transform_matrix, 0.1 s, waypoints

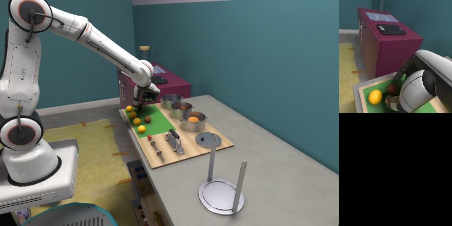R 503 323 42, -24 25 -94, 64 77 4, 26, tips 21 33 177, 21 99 179, 9 62 105, -14 57 94, -31 55 85. Base. Camera 348 -704 508, 27 85 -45, 95 -30 0
matrix: -0.730 0.640 -0.241 0.503 0.591 0.768 0.249 0.323 0.345 0.039 -0.938 0.042; gripper: 0.026; thumb: 0.021 0.033 0.177; index: 0.021 0.099 0.179; middle: 0.009 0.062 0.105; ring: -0.014 0.057 0.094; little: -0.031 0.055 0.085
base: 0.000 0.000 0.000

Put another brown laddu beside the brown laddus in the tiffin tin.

matrix: -0.728 0.645 -0.230 0.504 0.597 0.763 0.250 0.323 0.337 0.045 -0.941 0.044; gripper: 0.020; thumb: 0.021 0.037 0.177; index: 0.021 0.093 0.178; middle: 0.009 0.061 0.105; little: -0.030 0.057 0.083
